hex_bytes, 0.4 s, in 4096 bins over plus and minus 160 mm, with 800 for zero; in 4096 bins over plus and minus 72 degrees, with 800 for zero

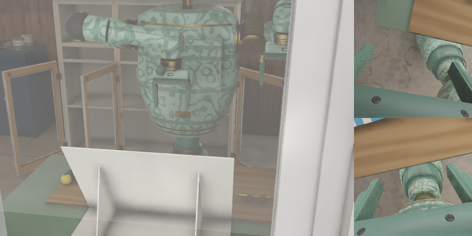R -17 428 1321, 0 100 0, -99 0 16, 93. L 330 344 1300, 0 100 0, -99 0 16, 110. Base. Camera 681, 0 34 94, 100 0 0

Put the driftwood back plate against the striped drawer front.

AD5BCCAFF7FE8087FD482800800800800800800000800800800
